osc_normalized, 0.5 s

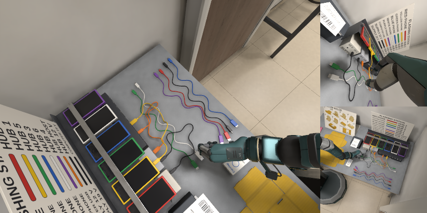R 484 392 143, 49 5 -87, 37 89 26, 10, tips 16 29 124, 16 65 125, 6 44 74. Base. Camera 521 519 719, 27 -15 -95, -62 -79 -5

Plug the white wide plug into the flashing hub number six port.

[-0.104, 0.111, -0.497, -0.438, -0.377, 0.499, 0.72, 0.000, 0.000, 0.000, 0.000, 0.000, 0.000, 0.000, 0.000, 0.000, 0.000, 0.000, 0.000]
